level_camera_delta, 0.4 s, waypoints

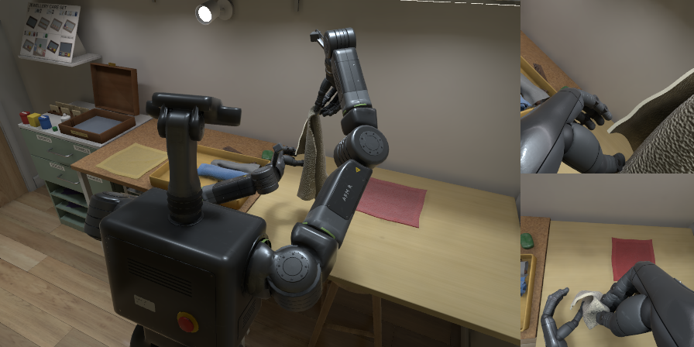R 178 420 1028, -47 88 2, 73 38 57, 0, tips 14 36 125, 20 51 126, 4 48 126, -13 47 122, -28 49 109. L 132 620 1079, 85 25 46, 45 9 -89, 50, tips 15 -14 125, 21 -79 126, 4 -80 126, -13 -79 122, -28 -82 109. Base. Camera 1602, 0 54 84, 100 1 0

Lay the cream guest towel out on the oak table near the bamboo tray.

R500500500t503521492i499488495m501493496r500500500 L508500496500500500501t500499500i500500500m500500500r500500500l500500500 B500500500
